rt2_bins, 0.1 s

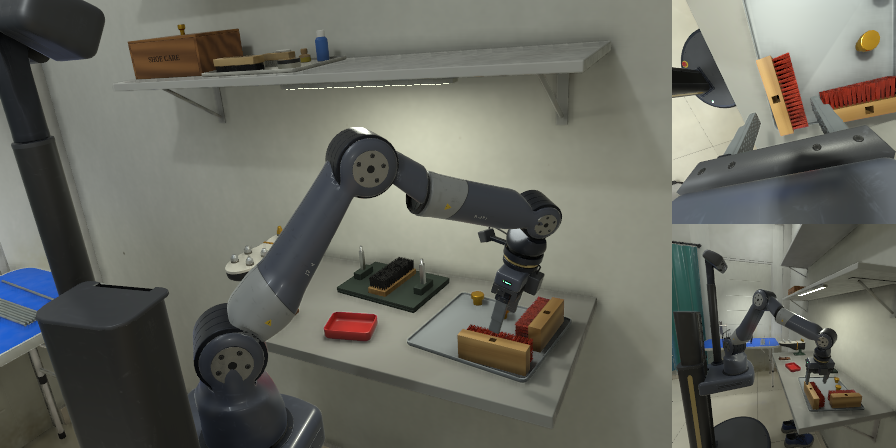R 399 -396 112, 7 25 -97, 97 -26 0, 75. Base. Camera -600 -501 697, 86 37 -35, 36 -93 -11

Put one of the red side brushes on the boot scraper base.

0 128 128 125 128 128 128 81 128 128 128
